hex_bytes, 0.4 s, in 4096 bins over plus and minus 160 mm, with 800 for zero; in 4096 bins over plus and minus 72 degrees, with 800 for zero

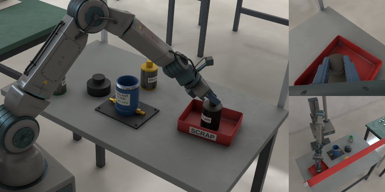R 279 833 1270, 69 69 19, 27 0 -96, 27. Camera 959, 2 55 84, 100 -4 0

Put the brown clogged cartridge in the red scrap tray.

8017FD801800800800752
